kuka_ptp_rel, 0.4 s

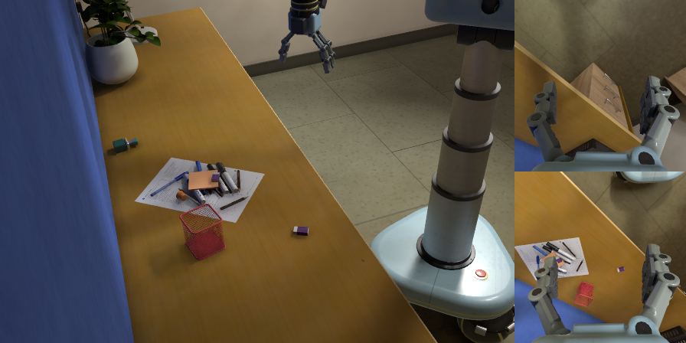R joints -24 121 130 96 -51 45, 325 -381 305, 0 0 -100, 0 100 0, 104. L joints 53 0 62 0 -115 0, 615 241 276, 0 0 -100, 0 100 0, 104. Torso joints 531. Camera 1462 111 914, -69 -40 -60, -45 89 -7

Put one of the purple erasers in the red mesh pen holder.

R: PTP_REL {A1 0.69, A2 -1.18, A3 -0.63, A4 -0.75, A5 -0.46, A6 -1.02}
L: PTP_REL {A1 0.08, A2 -0.03, A3 -0.23, A4 -0.01, A5 0.14, A6 0.01}
